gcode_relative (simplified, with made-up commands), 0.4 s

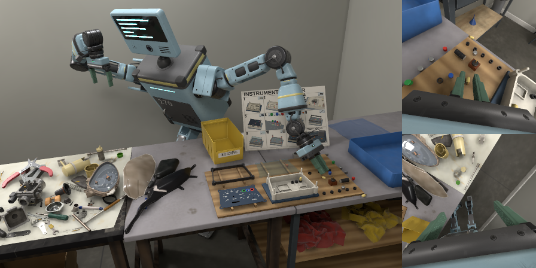R 393 -179 376, 0 0 -100, 0 -100 0, 110. L 121 815 48, 18 69 -70, 97 -26 0, 19. Base. Camera 1243 1065 792, -70 -55 -46, -59 81 -7

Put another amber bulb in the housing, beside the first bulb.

T2 G91 G1 X0.4 Y-0.7 Z-4.4 A4.3 B-1.6 C-0.1 S18.6
